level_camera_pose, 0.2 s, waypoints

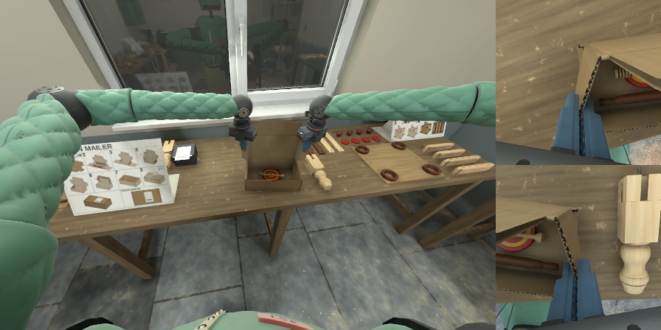R 265 472 603, -3 99 11, 94 -1 33, 2. L -19 473 613, 3 99 10, 92 1 -38, 2. Base. Head 0 43. Camera 664, 0 69 72, 100 0 0
R566618401497599511594499533002 L495618403503599510592501462002 B500500500 E500500

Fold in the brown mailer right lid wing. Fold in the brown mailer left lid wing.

R564619399498599515598499519000 L497619401503599516597501476000
